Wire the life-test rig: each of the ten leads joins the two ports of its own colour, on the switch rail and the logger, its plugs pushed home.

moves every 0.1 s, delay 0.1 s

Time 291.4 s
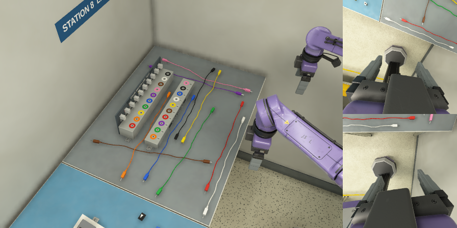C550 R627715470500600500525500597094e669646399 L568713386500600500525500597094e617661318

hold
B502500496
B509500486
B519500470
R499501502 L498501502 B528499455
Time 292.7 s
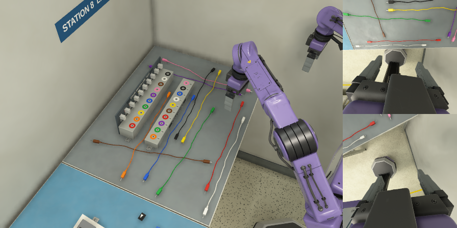C550 R649715503500600500562500578094e659646419 L560713450500600500562500579094e580661364

L501499498 B533498449
B524499461
R501499498 B515499477
R499499498 L500498497 B507499493
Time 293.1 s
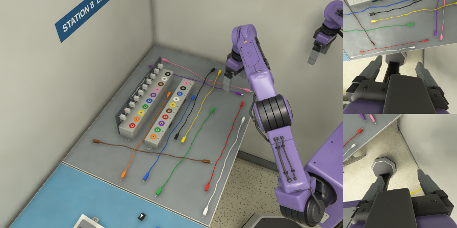C550 R659716512500600500572500569094e657646429 L563713472500600499572500569094e569661387

L500498496 B511500509
B523500527
R497500501 L497501499 B539501545
R492502505 L492504504 B551502560
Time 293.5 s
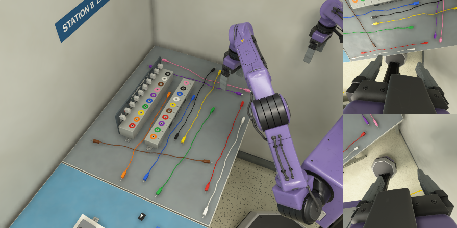C550 R646714517499600500568500573094e648646435 L554712470499600501568500573094e563661388

B560503571
L494502500 B564504574
B563504573
R501498497 B557504567
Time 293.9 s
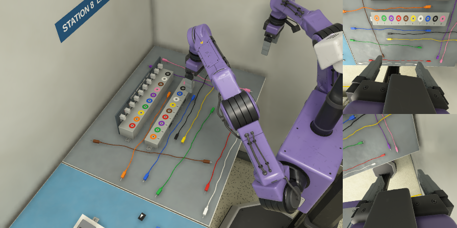C550 R603715530500600500555500584094e625646447 L520713468500600500555500584094e548661388

B548503556
B535502542
R504500499 L504499500 B520501523
R506499499
